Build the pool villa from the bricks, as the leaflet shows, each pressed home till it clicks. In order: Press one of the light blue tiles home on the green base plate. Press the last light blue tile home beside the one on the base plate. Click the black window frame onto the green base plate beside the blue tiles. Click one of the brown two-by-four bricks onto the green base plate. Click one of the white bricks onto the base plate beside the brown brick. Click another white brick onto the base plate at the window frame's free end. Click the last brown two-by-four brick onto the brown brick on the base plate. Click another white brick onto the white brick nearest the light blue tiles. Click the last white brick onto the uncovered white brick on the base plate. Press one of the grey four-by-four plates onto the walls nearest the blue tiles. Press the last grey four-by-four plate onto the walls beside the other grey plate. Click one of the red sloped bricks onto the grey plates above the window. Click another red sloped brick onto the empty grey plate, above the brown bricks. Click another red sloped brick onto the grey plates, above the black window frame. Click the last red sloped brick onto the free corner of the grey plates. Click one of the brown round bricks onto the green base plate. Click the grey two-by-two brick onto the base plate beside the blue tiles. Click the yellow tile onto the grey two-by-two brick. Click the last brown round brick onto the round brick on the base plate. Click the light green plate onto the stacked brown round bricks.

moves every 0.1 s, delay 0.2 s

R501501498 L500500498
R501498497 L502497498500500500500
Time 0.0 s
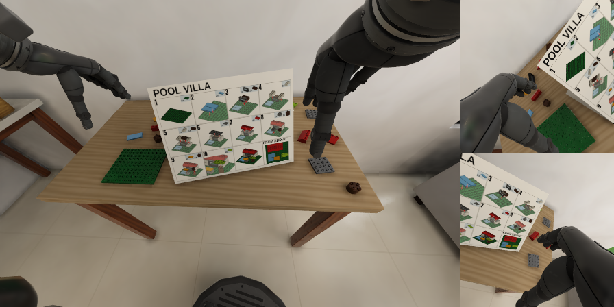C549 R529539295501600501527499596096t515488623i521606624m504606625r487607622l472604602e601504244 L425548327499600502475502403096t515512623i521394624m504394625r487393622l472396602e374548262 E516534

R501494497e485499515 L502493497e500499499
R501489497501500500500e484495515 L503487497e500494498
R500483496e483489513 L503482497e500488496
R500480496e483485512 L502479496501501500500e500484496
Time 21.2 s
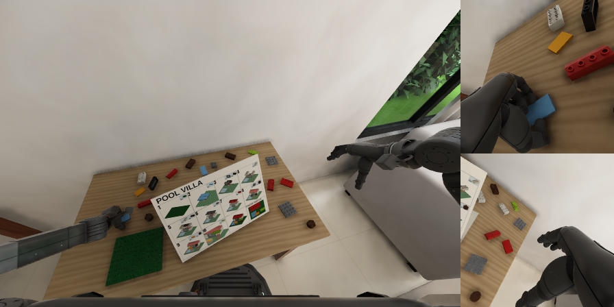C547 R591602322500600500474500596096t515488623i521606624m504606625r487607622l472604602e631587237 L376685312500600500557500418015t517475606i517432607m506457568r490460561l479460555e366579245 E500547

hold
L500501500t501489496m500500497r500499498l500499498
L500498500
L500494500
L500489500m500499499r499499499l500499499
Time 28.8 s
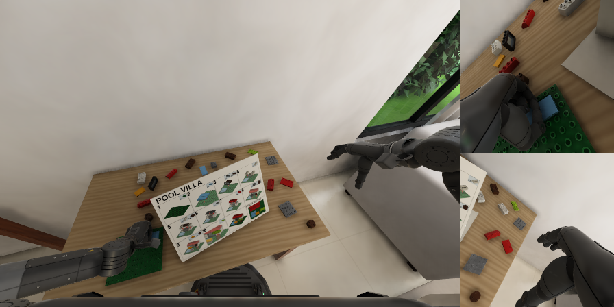C547 R591602322500600500474500597096t515488623i521606624m504606625r487607622l472604602e631586237 L415681294501600499523499403000t518460604i520450606m506456573r490460565l479461559e367582242 E500547

L500481501t503479486i504518487m500500497r500500497l501500498
Li504518486m500500497r500500497l500500498
Lt503479485i504519485m500500497r500500497l500500498
Lt503478485m500500497l500500498
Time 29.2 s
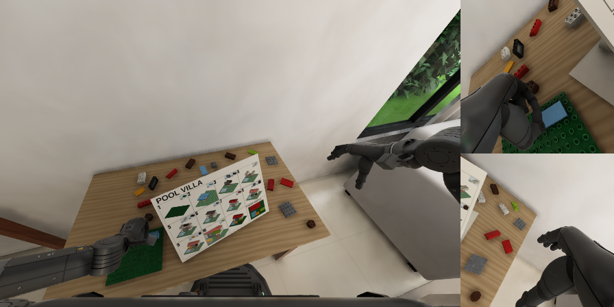C547 R591602322500600500474500596096t515488623i521606624m504606625r487607622l472604602e631586237 L415671295499600500523500403000t518459605i519450607m506456569r490460561l479461555e365576241 E500547

L500492501t503481487i504516487
L500475500t501496495i501501495m500500502r500500502l500500502
L500461500t498514500i498482500r499499505l500499504
L500457501t497523502i497478501m500500508r500500506l500500505
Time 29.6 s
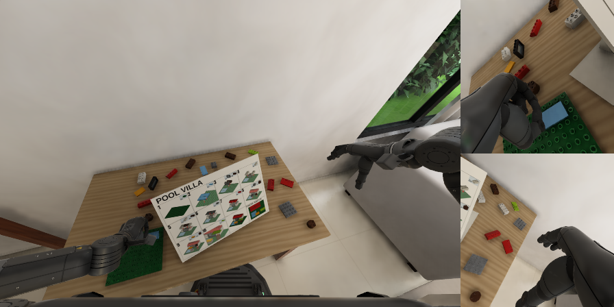C547 R591602322500600500474500596096t515488623i521606624m504606625r487607622l472604602e631586237 L415670294500600499523500403000t518459606i520450607m506456566r490460558l479461553e365575241 E500547

L500465501t498522503i496477503r500500504
L500482500t500514502l500501503
Lt501505499r500500502
Li500499500
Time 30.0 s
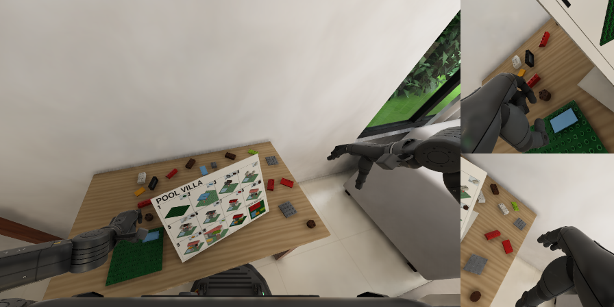C547 R591602322500600500474500596096t515488623i521606624m504606625r487607622l472604602e631586237 L415654295499600500523500403020t515478607i517429608m506456573r490460564l479461558e362563238 E500547

Lt500500499
hold
Lt500499500i500501500
L500500501
